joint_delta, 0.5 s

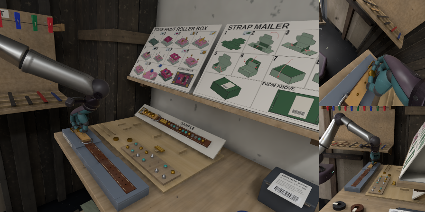R joints -38 36 -50 93 -119 -87 52, 487 130 34, 0 0 -100, -19 98 0, 8, tips 18 30 106, 18 63 108, 7 43 67, -10 40 59, -21 40 53. Torso joints 566. Base. Camera 207 -605 402, 69 66 -30, 71 -70 8

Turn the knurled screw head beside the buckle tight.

R392419418639577719719502t500498500i500502500m500500500r500500499l500500500
